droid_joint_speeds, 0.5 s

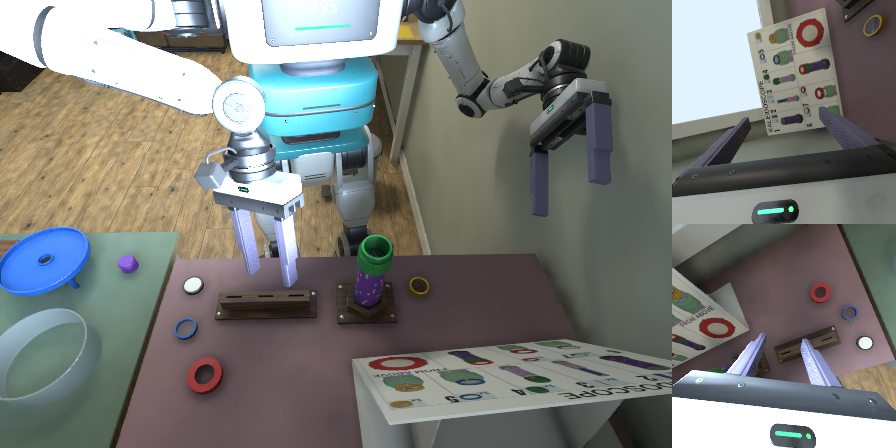R joints 113 40 -119 121 -105 66 127, 471 -159 911, 37 0 -93, -63 -74 -25, 65. L joints -1 37 24 130 -116 68 -97, 505 307 1020, 84 -38 -39, -38 11 -92, 128. Torso joints 342. Base. Camera 786 -145 1386, -62 18 -76, 24 97 3

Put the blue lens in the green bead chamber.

[-0.42, 0.74, -0.15, 0.12, -0.76, -0.14, -0.98, 0.52, 0.01, 0.00, 0.00, 0.00, 0.00, 0.01, 0.01, 0.00, -0.002, 0.000, 0.000, 0.000]
